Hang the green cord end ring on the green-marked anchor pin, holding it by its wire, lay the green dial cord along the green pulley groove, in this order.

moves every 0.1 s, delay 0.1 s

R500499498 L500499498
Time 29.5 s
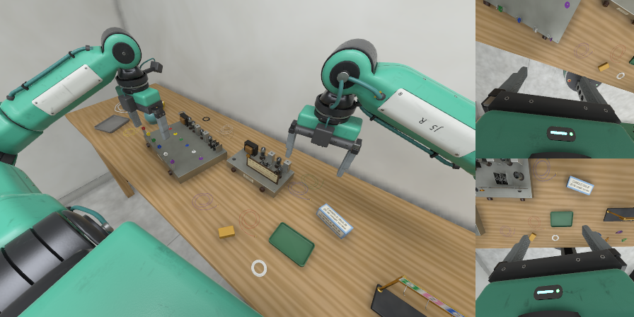C543 R543582331500600500585500448110e614558279 L436586367500600499585499447110e365567320

B500500505
B500500519
R500499499 B500500537
B500500552
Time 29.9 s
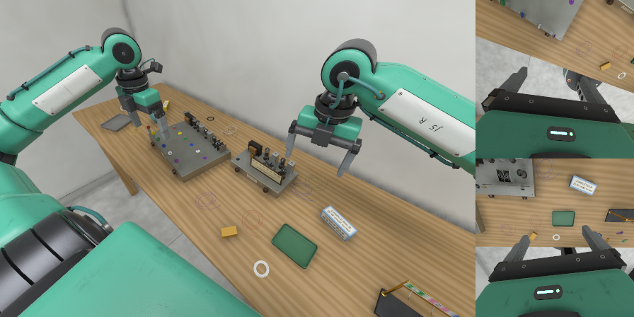C543 R543582331500600500585500448110e614558279 L436585367500600499585499447110e364568321

B500500560
B500500561
B500500555
B500500544
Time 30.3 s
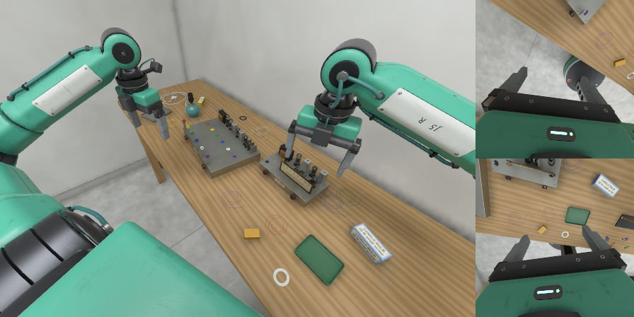C543 R544582331500600500585500448110e616558277 L436586367501600499585499447110e367568323

B500500528
hold
hold
hold
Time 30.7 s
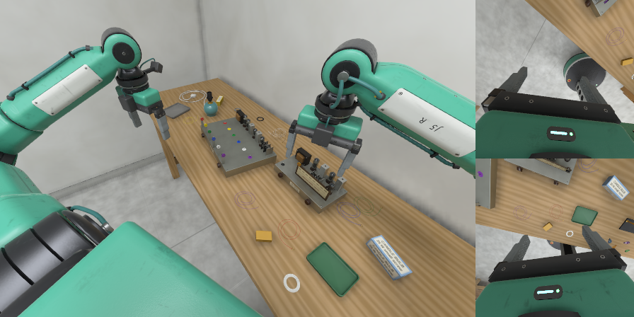C543 R544582331500600500585500448110e615558279 L436586367500600499585499447110e365567321

hold
hold
R511504501500501500460e509495493
R524509503500502500460e517488486
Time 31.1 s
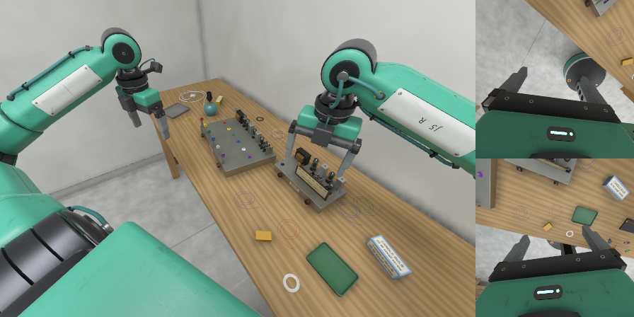C543 R545583331500600500585500447096e616557278 L436586367501600499585499447110e365568320

R537513505500503500460e523480479
R545516507500504500460e525478475
R551518509501505500460e524492476
R554520510501505500473e522507478
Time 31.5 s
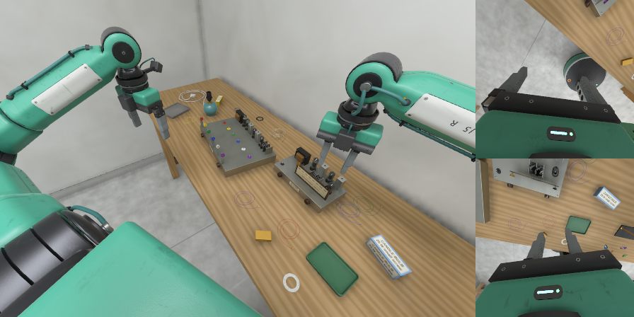C543 R563590335500600500582500443024e626550268 L436585367500600499585499447110e365568321

R556523510500505500500e520513479
R557522510500505500500
R557522510500505500500
R556522509500505500500
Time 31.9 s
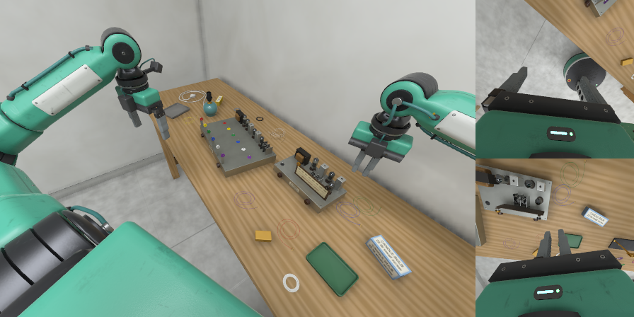C543 R588600340500600500577500437016e634555259 L436585367500600499585499447110e364568321

R555524509501505500500
R552528509501505500500
R549534509500504499500
R544540508500504499500
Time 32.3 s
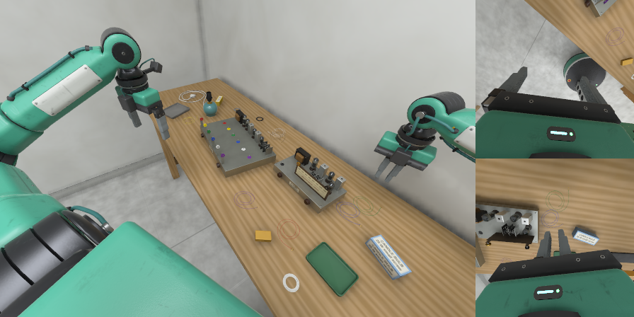C543 R610613344499600499573500431016e637562255 L436585367500600499585499447110e364568321

R539545507501504499500
R535548505501504500500
R529545504501503500500
R523539504501502499500
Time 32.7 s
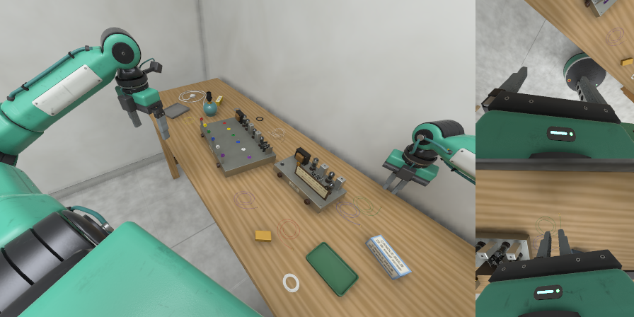C543 R626632347499600500569500428016e636571254 L436585367500600499585499447110e364568321

R517529503500502499500
R512520502
R506510500
hold
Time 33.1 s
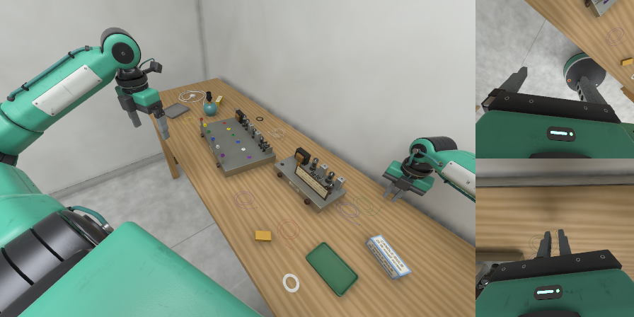C543 R631642348500600499568499426016e635575255 L436586367500600499585499447110e364568320

hold
hold
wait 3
R500498499
R500498498
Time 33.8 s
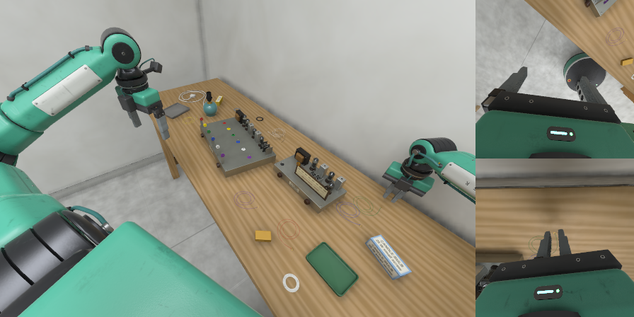C543 R631642348500600500568500426016e635575255 L436585367500600499585499447110e364568321

R500498498
hold
hold
hold
R497508496501498500497
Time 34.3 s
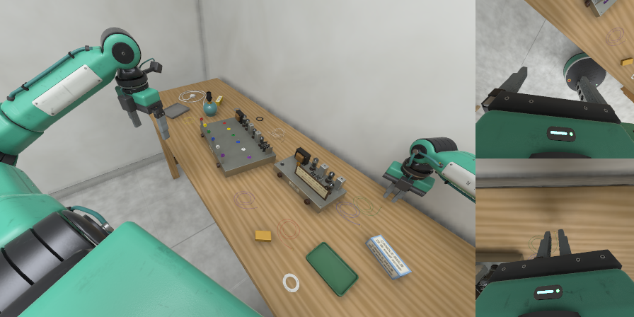C543 R631642348500600500568500426016e635575255 L436585367500600499585499447110e364568321

R494517494501496500500
R494519493500496500500
R495516494500496500500
R497509496
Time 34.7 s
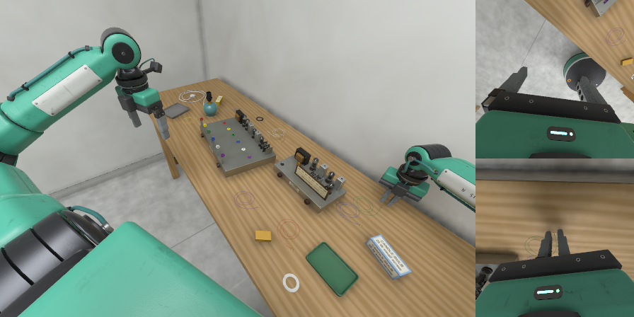C543 R629648346500600500571500430013e635579254 L436585367500600499585499447110e364568321

hold
hold
R500500499
R499501499
R499502500
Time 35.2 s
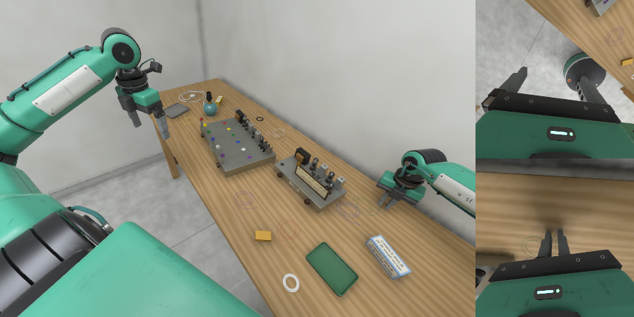C543 R629650346500600500572500431013e635579254 L436585367500600499585499447110e364568321

R499503500
R500503499
R500503498
R500502498
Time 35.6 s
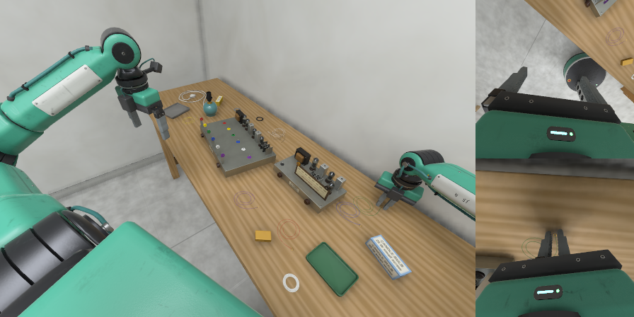C543 R628652346500600500572500431013e635580254 L436586367500600499585499447110e364568321

R500499499
hold
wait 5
R500499499500500500495
hold
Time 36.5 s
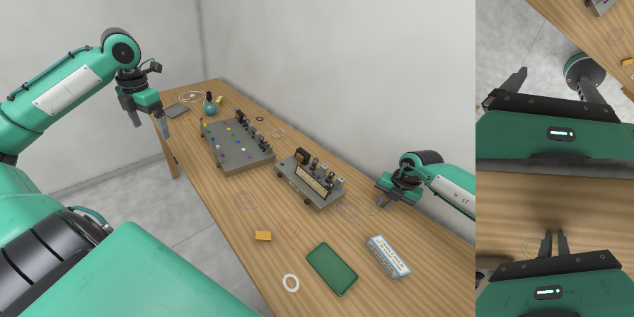C543 R628652346500600500572500431013e635580254 L436585367500600499585499447110e364568321

hold
hold
hold
hold
